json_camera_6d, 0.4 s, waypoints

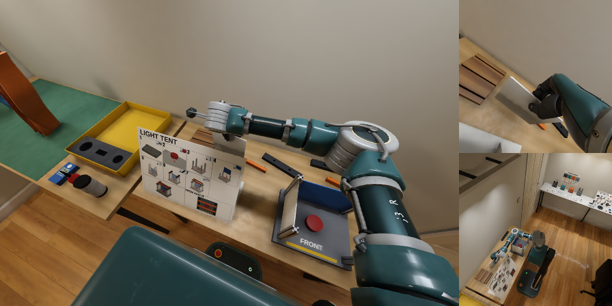R -2 -66 628, 1 57 82, 36 -77 53, 0, tips 16 39 124, 22 53 125, 4 52 125, -12 50 122, -27 50 109. Base. Head 22 55. Camera 670, 0 -57 -82
{"arm": {"position": [-0.002, -0.066, 0.628], "rotation": [-0.932, -0.290, 0.216, 0.362, -0.767, 0.530], "gripper": 0.000, "thumb": [0.016, 0.039, 0.124], "index": [0.022, 0.053, 0.125], "middle": [0.004, 0.052, 0.125], "ring": [-0.012, 0.050, 0.122], "little": [-0.027, 0.050, 0.109]}, "base": [0.000, 0.000, 0.000], "head": [0.389, 0.958]}

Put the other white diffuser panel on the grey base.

{"arm": {"position": [-0.002, -0.066, 0.627], "rotation": [-0.932, -0.289, 0.217, 0.361, -0.767, 0.530], "gripper": 0.000, "thumb": [0.016, 0.056, 0.117], "index": [0.021, 0.045, 0.122], "middle": [0.005, 0.047, 0.123], "ring": [-0.012, 0.048, 0.120], "little": [-0.027, 0.050, 0.109]}, "base": [0.001, -0.065, 0.000], "head": [0.387, 0.958]}
